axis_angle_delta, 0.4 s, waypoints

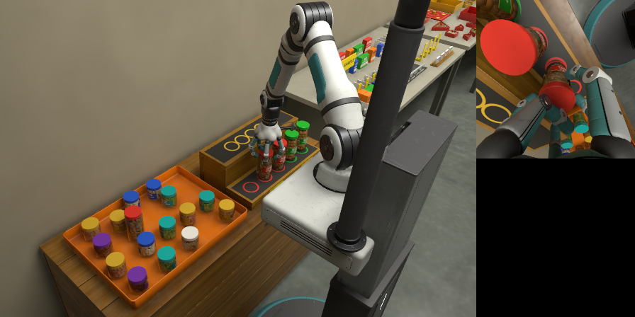R 479 -252 166, 1 0 -100, 4 100 0, 56, tips 0 28 100, 38 -14 148, 24 32 146, -25 32 146, -38 -14 148. Base. Camera -260 839 1141, 50 -62 -61, -76 -65 4

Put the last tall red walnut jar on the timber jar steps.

position: 0.0 0.0 -0.1; gripper: 6.4; thumb: 0.0 0.0 0.1; index: 0.6 0.0 -0.1; middle: 0.3 0.6 -0.1; ring: -0.3 0.5 0.0; little: -0.4 0.0 -0.1
base: 0.0 0.0 0.0
